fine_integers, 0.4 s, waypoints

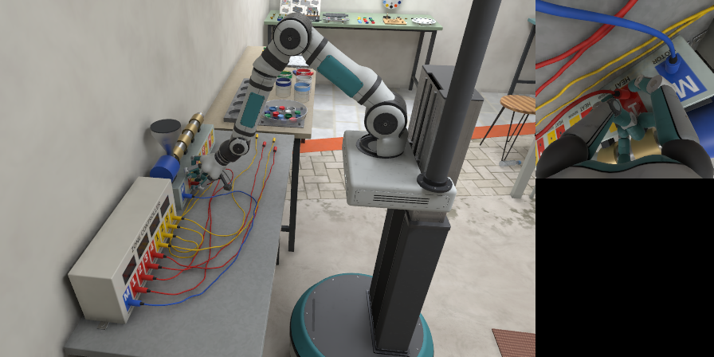R 690 -67 48, 70 -1 -71, 71 -1 70, 38, tips 0 28 100, 22 -7 146, 16 21 107, -17 21 107, -22 -7 147. Base. Camera 290 1096 872, 9 -82 -56, -99 -11 0
69022,-6698,4816,17763,17436,7163,3818,0,2803,9955,2159,-714,14649,1564,2147,10728,-1666,2083,10740,-2182,-709,14657,0,0,0

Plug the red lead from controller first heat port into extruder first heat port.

68128,-6681,4712,17764,17435,7162,3846,0,2782,10016,2116,-684,14660,1605,2143,10784,-1628,2154,10786,-2150,-679,14667,-5,-1,0
